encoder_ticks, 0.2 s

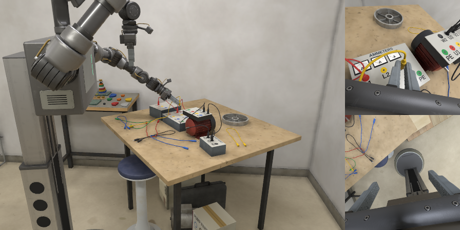R joints 138 -4 -87 109 -69 44 -147, 312 55 524, 0 0 -100, 0 -100 0, 110. L joints 52 76 -88 81 -1 6 -97, 582 585 166, 79 -19 -58, -22 -98 3, 10. Torso joints 849. Base. Camera 366 -1183 709, 10 94 -34, 99 -10 0
3623,1999,1061,3287,1265,2553,379,110,2638,2913,1050,2968,2042,2121,947,10,849,0,0,2048

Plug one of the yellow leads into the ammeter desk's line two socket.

3626,2000,1063,3285,1264,2556,378,110,2633,2862,1022,2904,2088,2095,964,0,847,0,0,2048
